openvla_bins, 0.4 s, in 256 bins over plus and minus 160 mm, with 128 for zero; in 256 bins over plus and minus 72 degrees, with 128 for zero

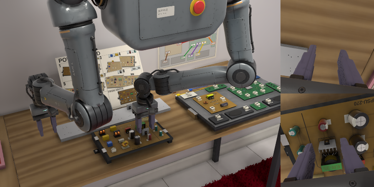R 21 142 1369, 2 87 48, -89 23 -38, 48. L -365 146 1292, 2 87 49, -89 23 -39, 41. Base. Camera 840, -2 -87 -49

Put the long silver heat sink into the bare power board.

114 88 163 128 128 128 171 128 128 128 128 128 128 112 128 128 128
